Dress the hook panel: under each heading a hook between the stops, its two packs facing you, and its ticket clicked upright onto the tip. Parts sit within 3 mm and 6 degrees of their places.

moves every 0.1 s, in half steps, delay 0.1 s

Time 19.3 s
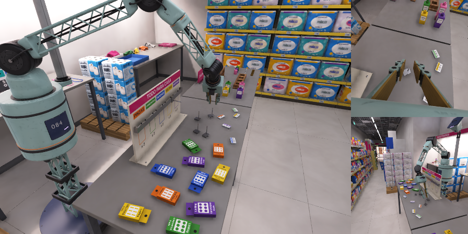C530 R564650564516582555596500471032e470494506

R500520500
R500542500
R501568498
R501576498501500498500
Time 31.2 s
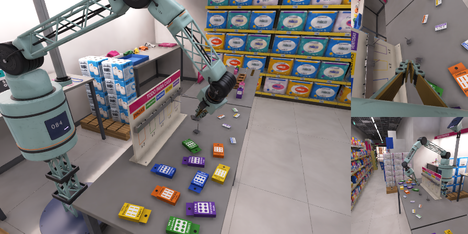C530 R531638499478575562553563442003e468490459

R430450498491524563500
R426452500489522563500
R420454504487520562500
R415458508484518563500
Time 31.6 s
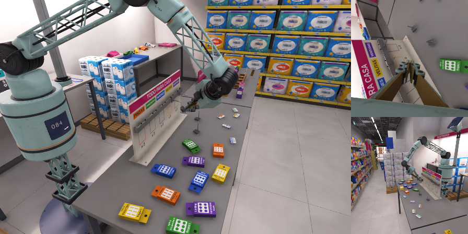C530 R516628498460567562511571431003e468488459

R410460511481516563500
R413468514481514558500
R422478515482510551500
R439490515486506539500
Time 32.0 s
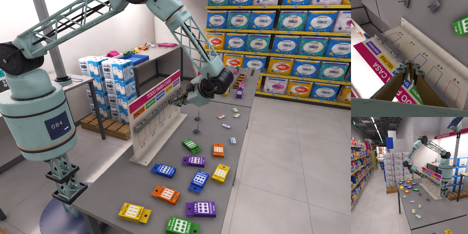C530 R498621501444556561474558423003e467486461

R461498513492502524500
R480500508
R493500503
R497500500499500502500
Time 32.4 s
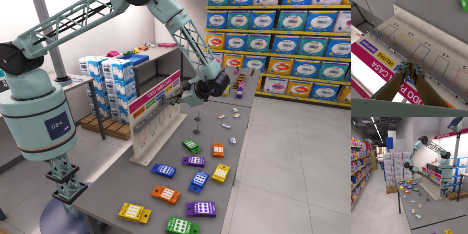C530 R491620503437550559465549420003e468488463

R500500500
R500500500
R500504500502500501500
R500510500
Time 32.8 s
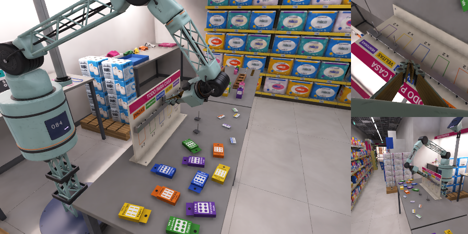C530 R491620503437550559465549420003e468488463

R500518500
R497520500
R496522502
R497524500
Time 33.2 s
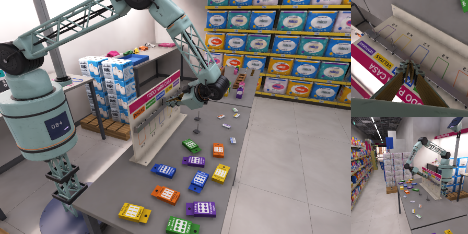C530 R490624503436550559464549421003e469491463

R497530500
R499536502500500503500
R499534502
R499524502500500503500
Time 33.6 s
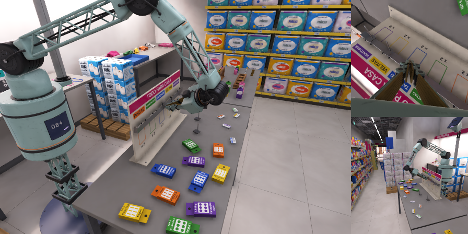C530 R490631503436548559464549421003e472498463

R497510500
hold
hold
R499502502500500500526
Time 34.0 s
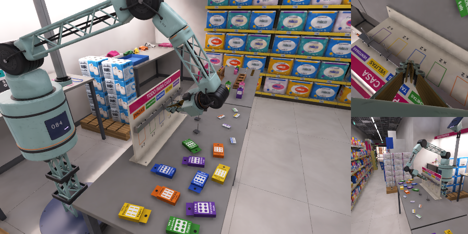C530 R490632503436548559463549421003e472499463

hold
hold
hold
hold
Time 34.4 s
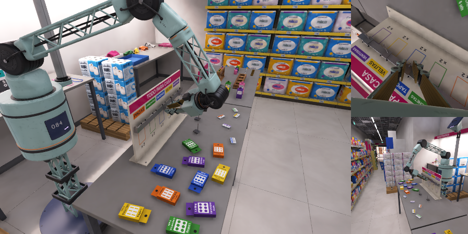C530 R490632503435548559463549421031e472499463

R500500500
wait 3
R502492494
R510480490497500500500
R530462490480502498500
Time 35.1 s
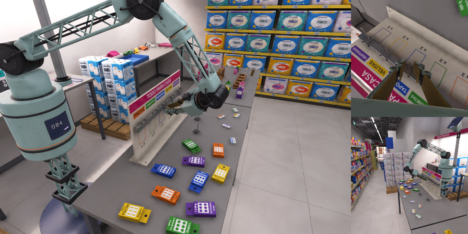C530 R490632503435548559463549421032e472499462

R551450495459506495500
R568452515441510492500
R578468532433514491500
R580486550431518487500
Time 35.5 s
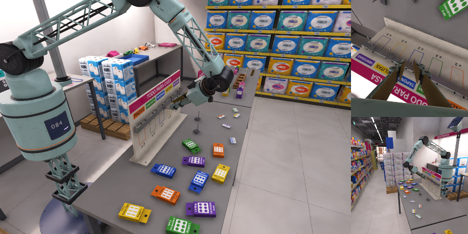C530 R500623502439563549460529413032e468487469

R577496558431522482500
R572506564434524479500
R568514569437526474500
R560522571440526471500
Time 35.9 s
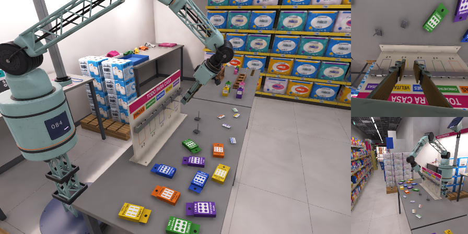C530 R517622515453587517446487417032e463476497

R556524570445526467500
R550532571449526465500
R544536572453526463500
R538540570454524462500
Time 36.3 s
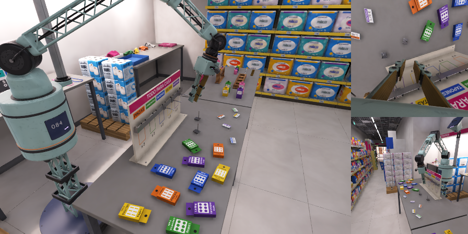C530 R527627527470595492429472435032e460476514

R534544569458524459500
R528548567460524456500
R525552565463522456500
R520558561466520455500
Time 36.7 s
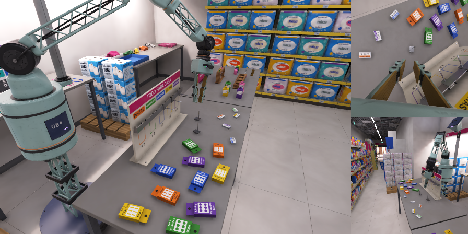C530 R535635541490594467412476459032e457482536

R516560553468518455500
R509552539475514462500
R504538522484508474500
R501524508
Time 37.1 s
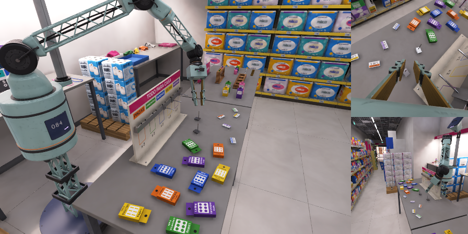C530 R538647552509584447403495475032e454495555

R499510502499500494500
hold
R500500500
hold
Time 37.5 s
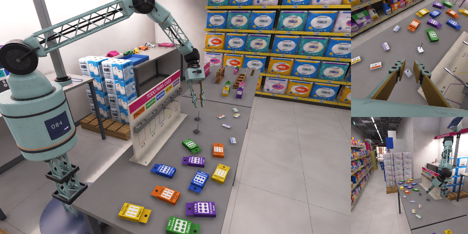C530 R538650553513582444403500477032e453498558

R502508501
R500526503
R499548504
R499568504498498499500
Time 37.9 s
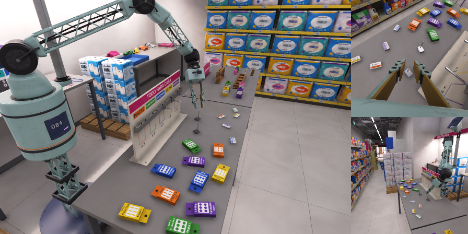C530 R538652553513582445403500477032e454499559

R500576503
R500566500
R500546500
R499526502
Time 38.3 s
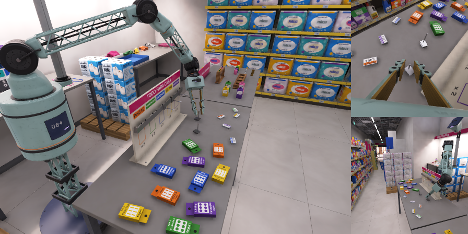C530 R538666554513581444403500476032e456511561

R499514502
R500506500
hold
hold
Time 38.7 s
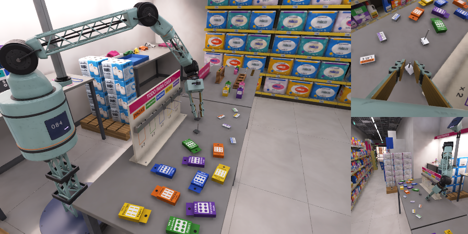C530 R538670554514582444403500476032e457514562

hold
R500498500500500500468
hold
hold
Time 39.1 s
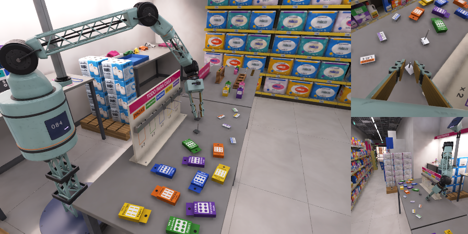C530 R538670554514582444403500476029e457514561

hold
hold
hold
hold
